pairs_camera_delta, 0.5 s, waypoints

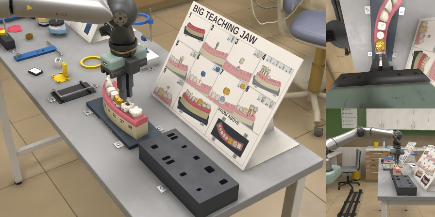R -96 -40 1287, 0 83 56, 76 -37 54, 7. Camera 809, 0 -83 -56

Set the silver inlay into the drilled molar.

position x=-14 y=+7 z=-9 rotation rx=+10.7 ry=-0.7 rz=+7.3 grip=-7
